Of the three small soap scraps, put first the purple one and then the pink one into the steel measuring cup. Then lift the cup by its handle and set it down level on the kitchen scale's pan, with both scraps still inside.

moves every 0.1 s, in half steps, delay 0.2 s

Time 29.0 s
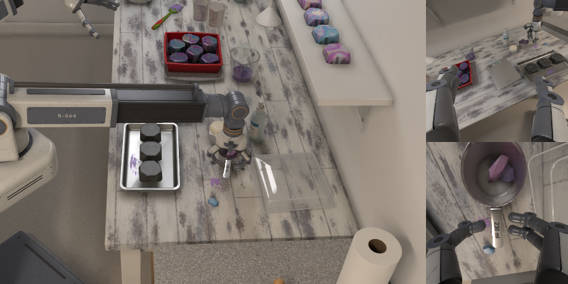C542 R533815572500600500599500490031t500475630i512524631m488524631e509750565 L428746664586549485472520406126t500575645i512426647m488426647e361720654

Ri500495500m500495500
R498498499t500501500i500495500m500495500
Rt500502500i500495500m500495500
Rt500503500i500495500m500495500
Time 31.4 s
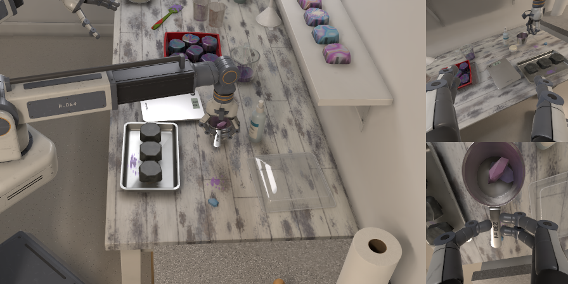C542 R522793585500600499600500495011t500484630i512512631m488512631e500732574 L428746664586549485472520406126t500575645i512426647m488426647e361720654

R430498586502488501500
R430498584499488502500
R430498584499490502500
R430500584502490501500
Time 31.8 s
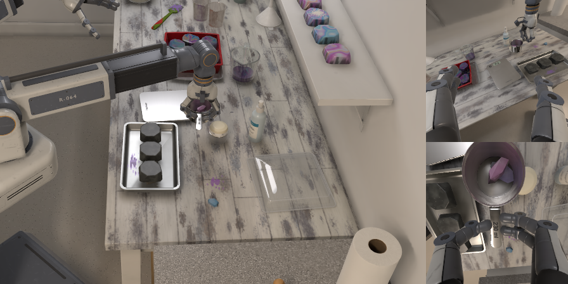C542 R507793604500600499600500504011t500484630i512512631m488512631e487731589 L428746665586549485472520406126t500575645i512426647m488426647e361720654

R432502580502488501500
R438514574502490501500
R446528564502492501500
R458538549502494501500
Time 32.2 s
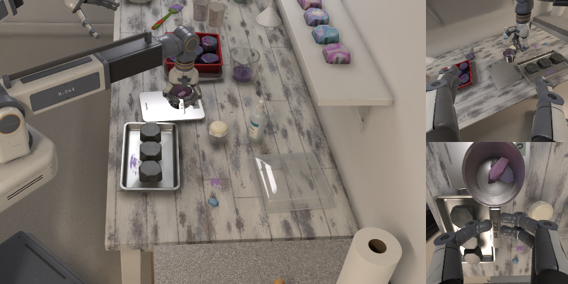C542 R492794621500600499599500513011t500484630i512512631m488512631e474732604 L428746665586549485472520406126t500575645i512426647m488426647e361720654

R472540532502496501500
R483534519
R490526511500498500500
R494512504
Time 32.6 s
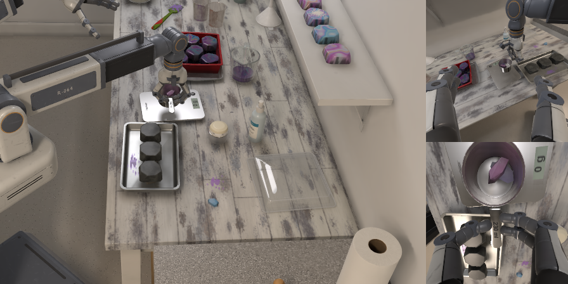C542 R484802631500600499599500517011t500484630i512512631m488512631e467738613 L428746665586549485472520406126t500575645i512426647m488426647e361720654

hold
hold
R499508497502500501500
R499520497
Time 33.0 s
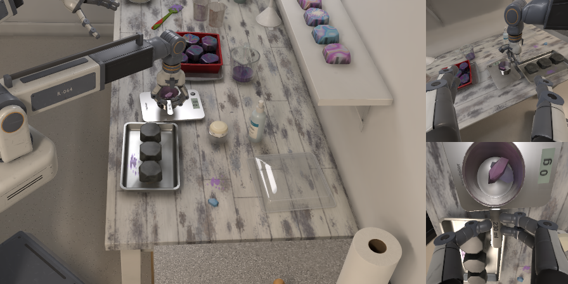C542 R483805632500600499599500517011t500484630i512512631m488512631e466742615 L428746665586549485472520406126t500575645i512426647m488426647e361720654

R499522497
R499518497
R498510499
hold
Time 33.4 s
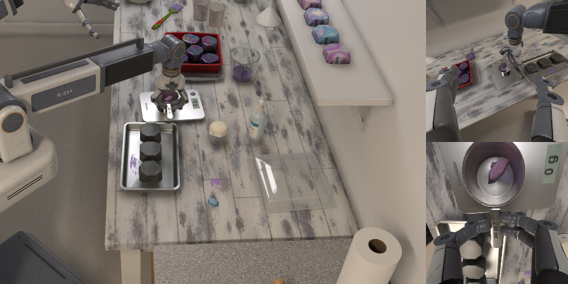C542 R483809632499600500598501517011t500484630i512512631m488512631e466745615 L428746665586549485472520406126t500575645i512426647m488426647e361720654

hold
hold
Rt500501500i500499500m500499500
Rt500499500i500501500m500501500
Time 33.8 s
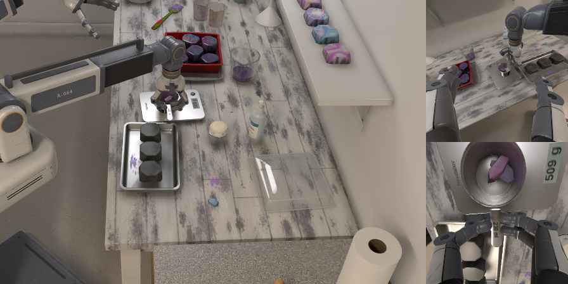C542 R483810632499600500599501517011t500484630i512512631m488512631e466746615 L428746664586549485472520406126t500575645i512426647m488426647e361720654

Rt500498500i500502500m500502500
Rt500496500i500504500m500504500
Rt500495500i500505500m500505500
R501498498t500488501i500514500m500513500
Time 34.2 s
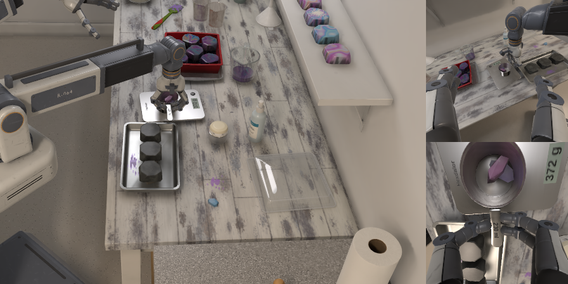C542 R483810632499600500599501517013t500483630i512513631m488513631e466746615 L428746665586549485472520406126t500575645i512426647m488426647e361720654

Rt500489500i500515500m500514500
Ri500512500
Rt500497499i500506500
R498494499
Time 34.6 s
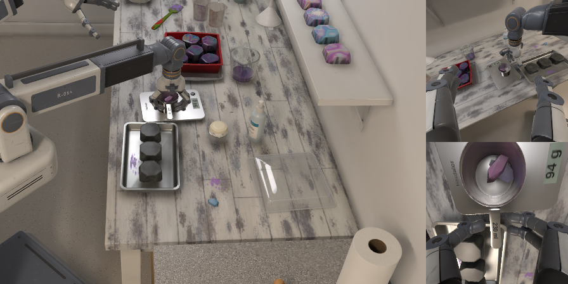C542 R484811632499600500598501517036t500472630i512525631m488525631e466746615 L428746665586549485472520406126t500575645i512426647m488426647e361720654

R498482499
R498466499
R498446499
R499428497t500497500i500503500m500503500
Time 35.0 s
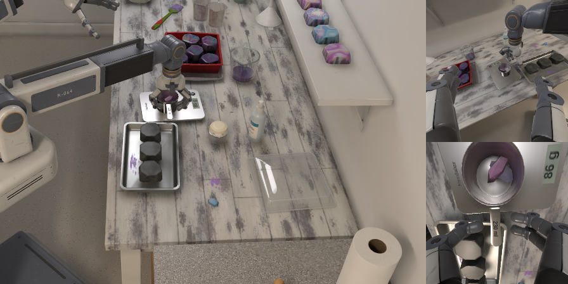C542 R484808632499600500598501517042t500470629i512529631m488529631e466745615 L428746665586549485472520406126t500575645i512426647m488426647e361720654

R499416497t500493506i500512511m500511511
R498410499t500489511i500511511m500511511
R498416499t500492510
R498428499
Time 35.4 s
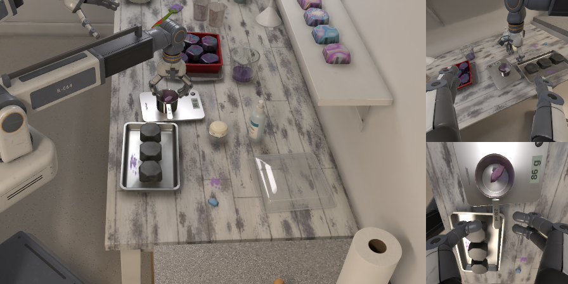C542 R484793632500600500599500517052t500466632i512536636m488535636e466733614 L428746665586549485472520406126t500575645i512426647m488426647e361720654

R498448499
R498466499t500498501
R501482498t500500499
Rt500499499
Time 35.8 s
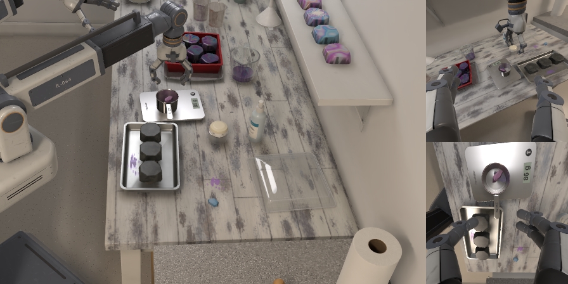C542 R483779632500600500599500517064t500460641i512540642m488541642e466721615 L428746665586549485472520406126t500575645i512426647m488426647e361720654

hold
R498498499
hold
hold
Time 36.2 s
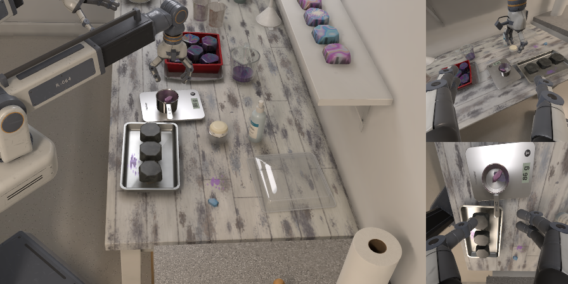C542 R484778632499600500599501517065t500458640i512540642m488541642e466719615 L428746665586549485472520406126t500575645i512426647m488426647e361720654

hold
hold
hold
hold
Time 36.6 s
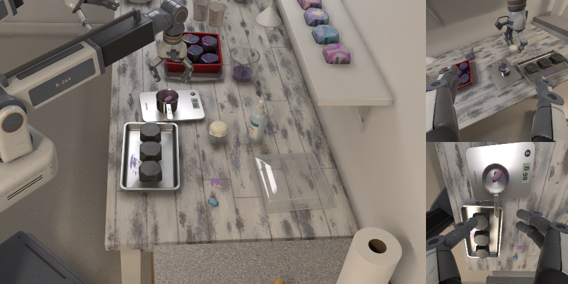C542 R484778632499600500599501517065t500458640i512540642m488541642e466719615 L428746665586549485472520406126t500575645i512426647m488426647e361720654

hold
